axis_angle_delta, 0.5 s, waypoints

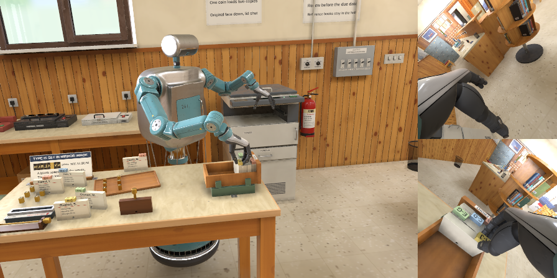R 616 -230 140, -4 8 -100, 71 71 3, 12, tips 15 32 125, 21 59 126, 4 60 125. L 345 470 220, 0 0 -100, -85 -52 0, 96, tips 15 12 123, 21 -106 124, 4 -106 125. Base. Camera 1306 -1275 631, -61 74 -30, 78 62 -5

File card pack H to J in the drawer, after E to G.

right position: 0.2 0.1 0.0; gripper: 0.0; thumb: -0.1 0.0 0.0; index: 0.0 -0.1 0.0; middle: 0.0 -0.1 0.0
left position: 0.0 0.0 0.0
base: 0.0 0.0 0.0
